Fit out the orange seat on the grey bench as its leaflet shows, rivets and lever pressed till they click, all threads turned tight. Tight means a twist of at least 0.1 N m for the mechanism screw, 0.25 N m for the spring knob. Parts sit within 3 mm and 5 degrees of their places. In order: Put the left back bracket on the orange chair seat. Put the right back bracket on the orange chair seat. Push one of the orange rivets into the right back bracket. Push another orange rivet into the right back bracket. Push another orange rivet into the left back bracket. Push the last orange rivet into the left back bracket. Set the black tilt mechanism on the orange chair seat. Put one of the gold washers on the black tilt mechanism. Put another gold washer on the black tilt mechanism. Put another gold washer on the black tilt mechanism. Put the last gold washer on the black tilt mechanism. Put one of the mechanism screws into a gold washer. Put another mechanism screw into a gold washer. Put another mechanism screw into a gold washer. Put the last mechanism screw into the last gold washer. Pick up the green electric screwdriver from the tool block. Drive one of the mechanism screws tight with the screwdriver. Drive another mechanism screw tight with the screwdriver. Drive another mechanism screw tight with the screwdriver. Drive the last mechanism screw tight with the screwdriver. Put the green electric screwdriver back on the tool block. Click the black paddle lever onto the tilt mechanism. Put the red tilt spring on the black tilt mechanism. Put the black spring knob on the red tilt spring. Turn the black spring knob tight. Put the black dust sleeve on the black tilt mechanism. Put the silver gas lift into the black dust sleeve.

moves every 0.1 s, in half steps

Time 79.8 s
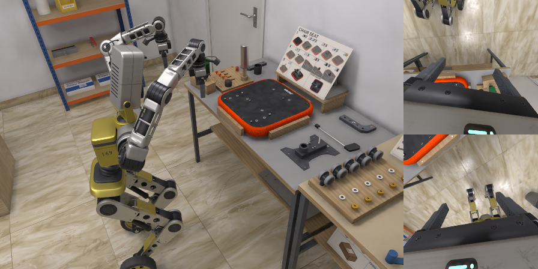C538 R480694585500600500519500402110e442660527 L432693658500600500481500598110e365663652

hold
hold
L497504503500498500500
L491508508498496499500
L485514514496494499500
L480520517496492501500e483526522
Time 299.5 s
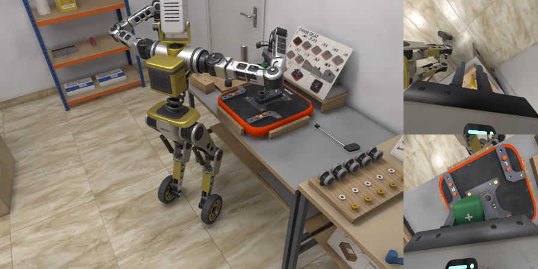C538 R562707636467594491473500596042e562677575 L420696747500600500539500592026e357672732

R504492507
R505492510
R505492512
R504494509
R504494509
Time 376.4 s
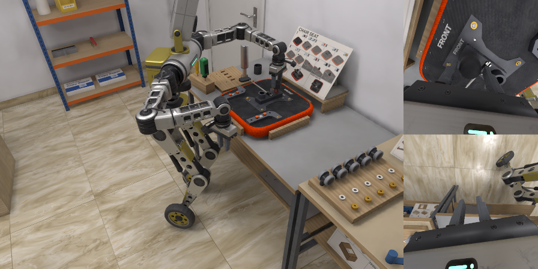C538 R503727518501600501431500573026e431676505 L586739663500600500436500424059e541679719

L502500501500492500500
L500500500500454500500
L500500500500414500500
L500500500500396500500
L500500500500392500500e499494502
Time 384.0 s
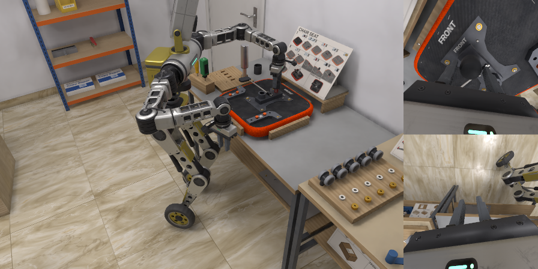C538 R503727518501600501431500573026e431676505 L586739663500600500456500410058e541679719

L500500500500394500500
L500500500501390498500
L500500500500390500500
L500500500500392500500
L500500500500392500500e500498500
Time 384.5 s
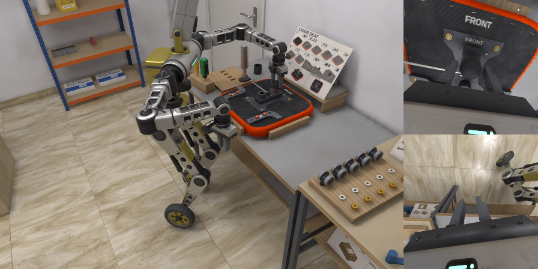C538 R503727518501600501431500573026e431676505 L586739663500600500554500416058e541680720

L498500499500390500500
L500500500500390500500
L500502500500392500500e503498497
L501500498500392500500
L500498500500390500500
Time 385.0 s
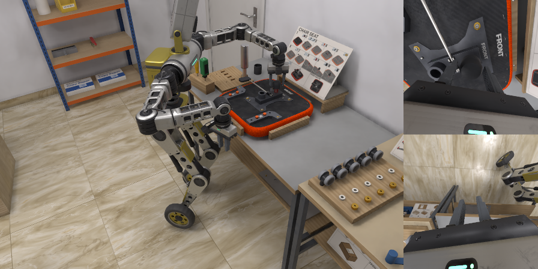C538 R503727518501600501431500573026e431676505 L586739663500600500600500504058e541679720

L500500500500390500500
L500500500500390500500e500498500
L500500500500392500500
L500500500500392500500
L500500500500390500500e500498500
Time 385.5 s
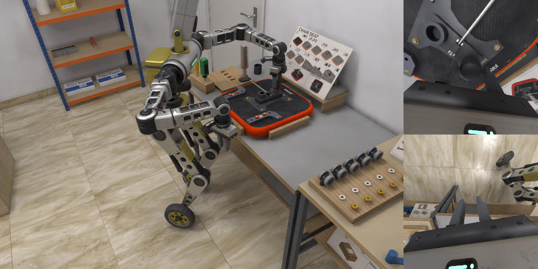C538 R503727518501600501431500573026e431676505 L586739663500600500547500588058e541680720

L500500500498390499500
L500500500498390499500
L500500500500390500500
L500500500500392500500e500498500
L500500500500400500500
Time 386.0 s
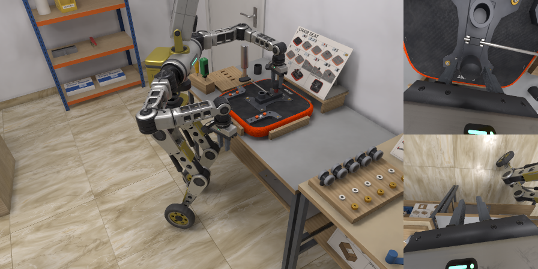C538 R503727518501600501431500573026e431676505 L586739663500600500448500586058e541680720

L500500500500436500500
hold
hold
L500500500500500500460
L500500500500500500460
